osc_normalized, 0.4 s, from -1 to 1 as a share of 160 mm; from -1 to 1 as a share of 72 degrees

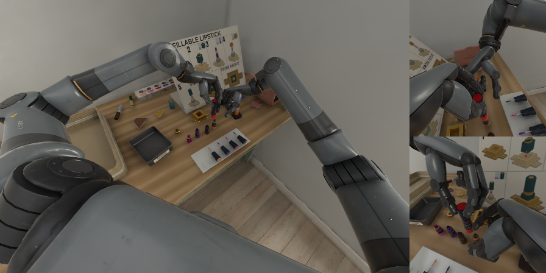R 527 107 100, -66 23 -72, 46 88 -14, 13, tips 17 26 123, 25 67 125, 6 43 74, -13 40 66. L 512 145 151, -15 -42 -90, -92 39 -3, 13, tips 17 -33 123, 25 -62 124, 6 -63 124, -13 -42 56. Base. Head 22 54. Camera 119 27 492, 55 22 -81, 37 -93 0

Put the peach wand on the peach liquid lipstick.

[-0.220, -0.198, -0.038, 0.092, -0.251, 0.191, 0.70, 0.000, 0.000, -0.001, -0.002, -0.007, -0.003, 0.000, 0.006, 0.006, 0.001, 0.000, 0.006, -0.030, 0.499, 0.135, 0.017, -0.027, 0.066, 1.00, 0.000, 0.000, 0.000, 0.000, 0.000, 0.000, 0.000, 0.000, 0.000, 0.000, 0.000, 0.000, 0.000, 0.000, 0.000, 0.000, 0.000]
